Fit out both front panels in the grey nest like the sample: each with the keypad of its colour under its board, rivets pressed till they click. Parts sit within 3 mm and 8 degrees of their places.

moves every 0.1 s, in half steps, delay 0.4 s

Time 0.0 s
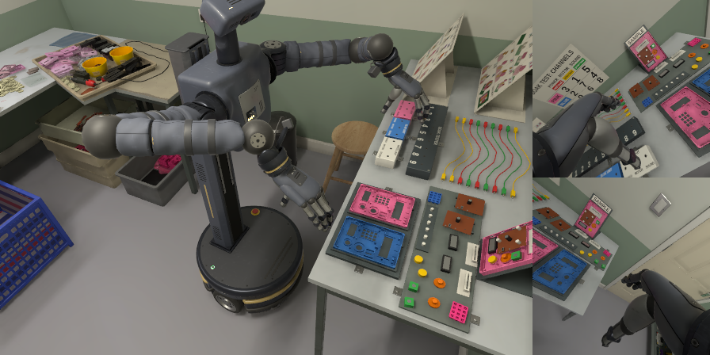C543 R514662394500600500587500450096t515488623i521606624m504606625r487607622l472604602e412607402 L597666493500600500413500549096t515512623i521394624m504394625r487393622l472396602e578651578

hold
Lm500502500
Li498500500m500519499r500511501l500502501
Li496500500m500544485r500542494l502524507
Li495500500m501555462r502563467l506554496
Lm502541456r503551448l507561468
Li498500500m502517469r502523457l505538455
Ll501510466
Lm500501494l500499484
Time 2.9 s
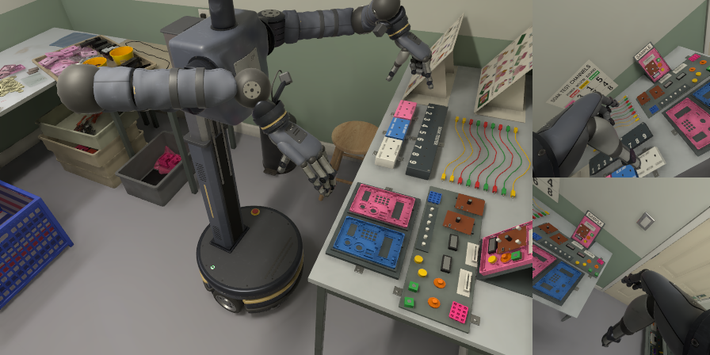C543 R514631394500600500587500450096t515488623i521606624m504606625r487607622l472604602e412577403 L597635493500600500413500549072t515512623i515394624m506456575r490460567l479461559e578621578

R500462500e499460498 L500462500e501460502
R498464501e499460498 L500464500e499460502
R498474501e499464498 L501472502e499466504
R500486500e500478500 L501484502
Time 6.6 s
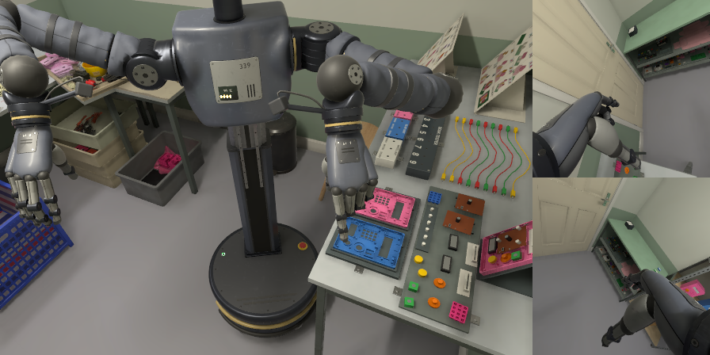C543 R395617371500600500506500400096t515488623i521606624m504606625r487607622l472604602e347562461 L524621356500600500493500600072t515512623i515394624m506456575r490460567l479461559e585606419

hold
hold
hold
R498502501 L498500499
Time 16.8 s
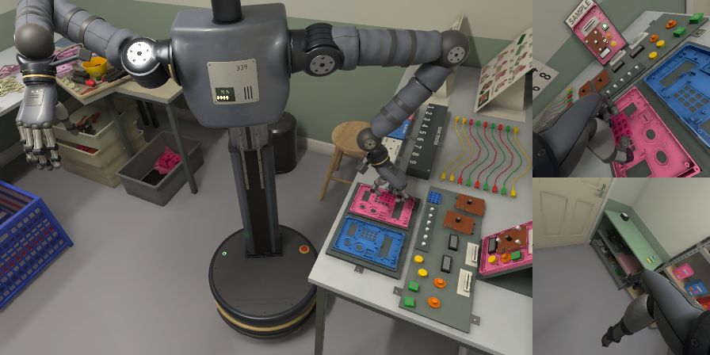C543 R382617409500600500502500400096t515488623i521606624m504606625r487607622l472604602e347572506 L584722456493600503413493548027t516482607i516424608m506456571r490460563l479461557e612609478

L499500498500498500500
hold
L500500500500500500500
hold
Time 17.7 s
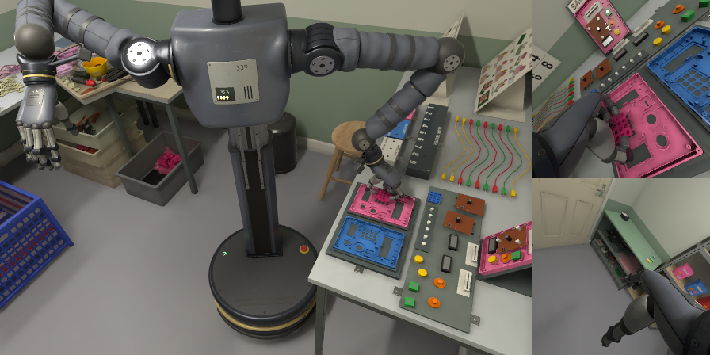C543 R382617409500600500502500400096t515488623i521606624m504606625r487607622l472604602e347572506 L583726461493600503411492545027t516482607i516424608m506456571r490460563l479461557e611613480

L502512499505502496500
L502508499
L502504499
L503502497
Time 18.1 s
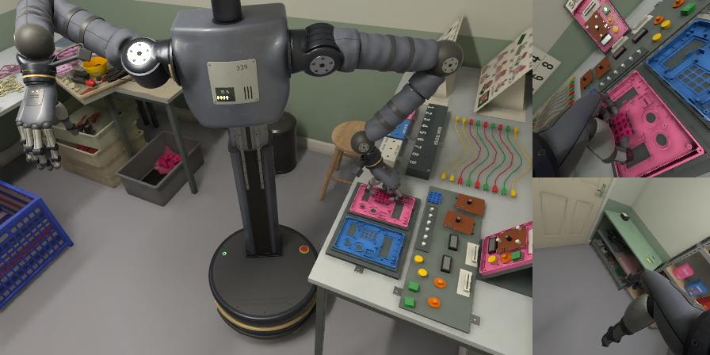C543 R382617409500600500502500400096t515488623i521606624m504606625r487607622l472604602e347572506 L583728462495600507411493545027t516482607i516424608m506456571r490460563l479461557e611615480

L505502496
L503502495
L500502494498500501500
L500502494496500499500
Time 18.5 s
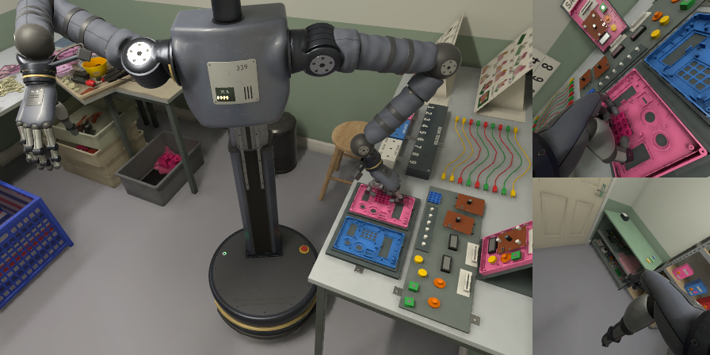C543 R382617409500600500502500400096t515488623i521606624m504606625r487607622l472604602e347572506 L583729461497600509411493545028t516483607i516424608m506456571r490460563l479461557e611617481

L500502500491500498500
L501502504487498498500
L499502504489500497500
L499502504491500497500
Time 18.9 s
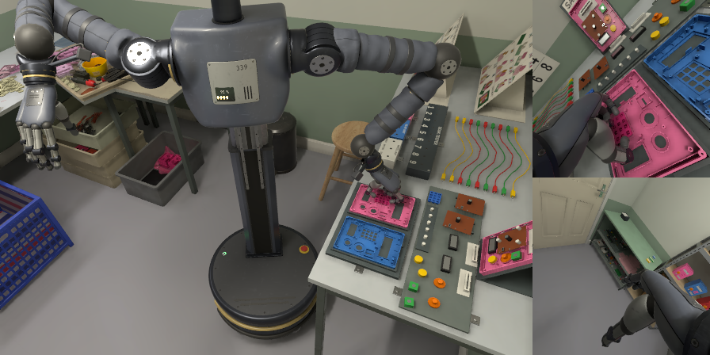C543 R382617409500600500502500400096t515488623i521606624m504606625r487607622l472604602e347572506 L583729461496600508411493546028t516483607i516425608m506456571r490460563l479461557e611617481

L499500504
L499500502
hold
hold
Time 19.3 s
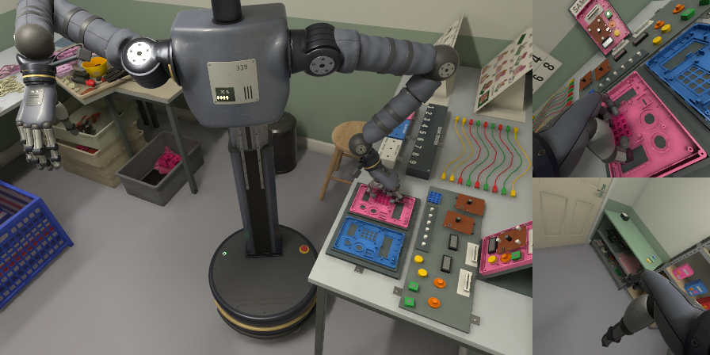C543 R382617409500600500502500400096t515488623i521606624m504606625r487607622l472604602e347572506 L583730461499600499411499546027t516483607i516425608m506456571r490460563l479461557e610620482

Lt500499499i500501499m500500499l500500499
Lt500499500m500500499l500500499
Lt500501500i500499500m500500501l500500501
Lt500503501i500498501m500500501l500500501
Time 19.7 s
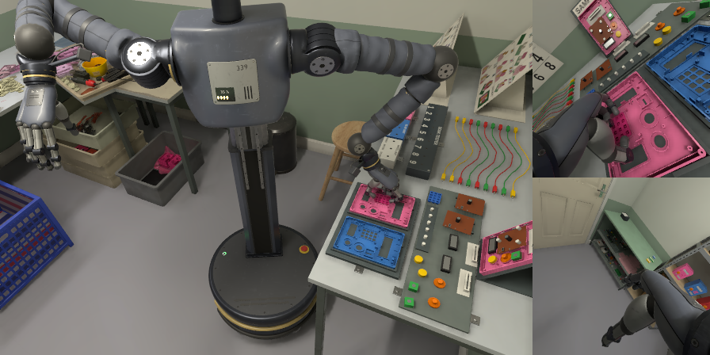C543 R382617409500600500502500400096t515488623i521606624m504606625r487607622l472604602e347572506 L583730461499600498411500545027t516482607i516424608m506456571r490460563l479461557e610620483

Lt499504502i499496502
Lt499505504i499495505m500500501r500500501l500500501
Li499496504m500500502r500500502
Lm500500502r500500502l501500502
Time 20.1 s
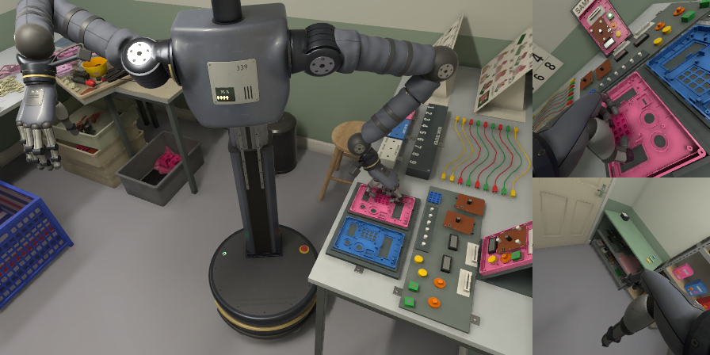C543 R382617409500600500502500400096t515488623i521606624m504606625r487607622l472604602e347572506 L583730461499600498411500545029t516483607i516423608m506456571r490460563l478461557e610620483

L501498502t499501502m500500502r500500502
L501490502
L501480502
L500470500
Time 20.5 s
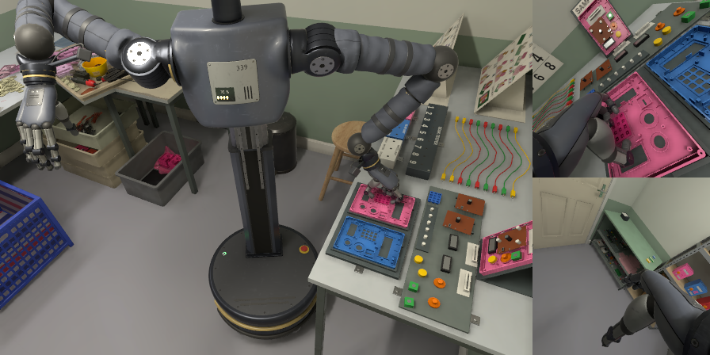C543 R382617409500600500502500400096t515488623i521606624m504606625r487607622l472604602e347572506 L583730461499600498411500545036t516488611i515419612m506456573r490460564l478461558e610620483

L500464500t500500499
L500462500
L500464500
L500478500
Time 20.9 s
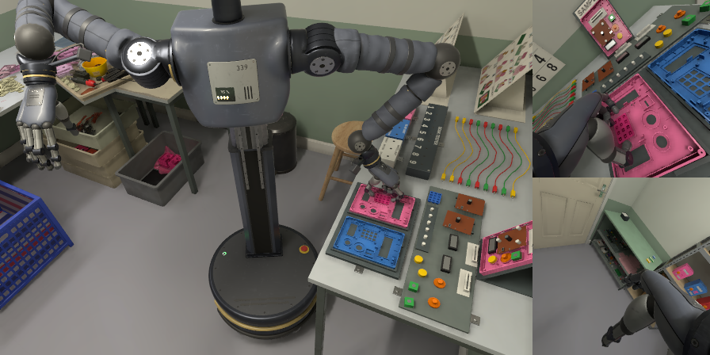C543 R382617409500600500502500400096t515488623i521606624m504606625r487607622l472604602e347572506 L583725461499600498411500546037t515489613i515418613m506456574r490460566l479461560e611616481

hold
hold
hold
L499500498
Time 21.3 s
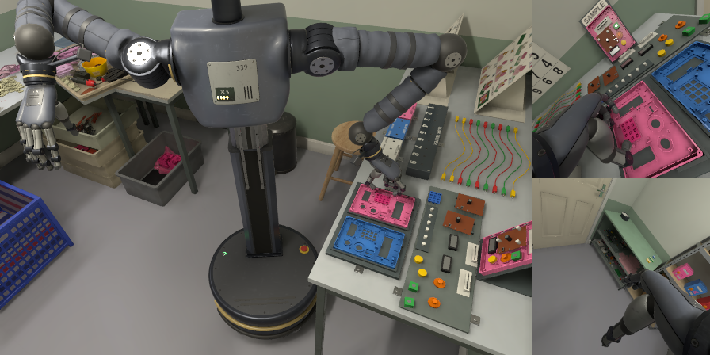C543 R382617409500600500502500400096t515488623i521606624m504606625r487607622l472604602e347572506 L583719461499600498411500546037t515489612i515418613m506456574r490460566l479461560e612611479

B500500502
R501500498 L499500496 B500500503
R505500496 L499500496500502500500 B500500505
R505500496500498500500 L498500494 B500500507
R505500494 L498500492500502500500 B500500509
R505500494500498500500 L497500490500502500500 B500500510
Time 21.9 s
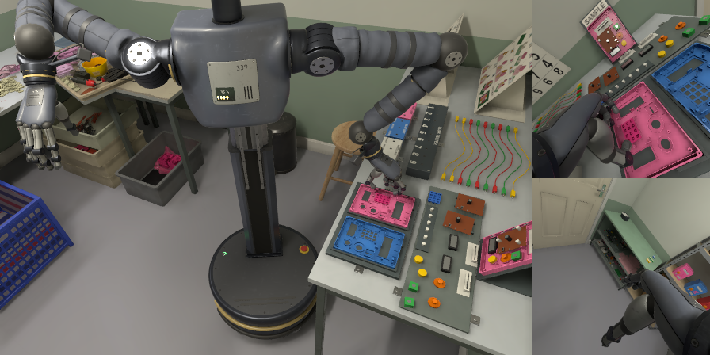C543 R382617409500600500502500400096t515488623i521606624m504606625r487607622l472604602e347572506 L583718461499600498411500545037t515489612i515418613m506456574r490460566l479461560e612610479

R505500494 L496500487500504500500 B500500512
R505500496500498500500 L495500485500504500500 B500500513
R505500496 L495500483500504500500 B500500515
R503500497 L496500478500506500500 B500500516
